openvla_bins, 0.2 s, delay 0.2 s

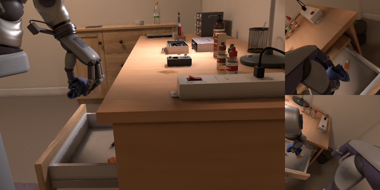R -364 -186 534, 5 94 33, 93 8 -36, 106, tips 16 -12 136, 28 115 137, 6 116 138, -18 116 134. L -177 -18 714, -14 92 37, -95 -23 20, 18, tips 16 -34 136, 24 -69 138, 6 -69 138, -13 -69 134. Camera 942, -5 -95 -32

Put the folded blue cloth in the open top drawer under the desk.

128 128 128 128 128 128 255 128 128 128 128 128 128 128 128 128 128 128 128 132 161 139 128 128 128 40 128 128 128 128 128 128 128 128 128 128 128 128
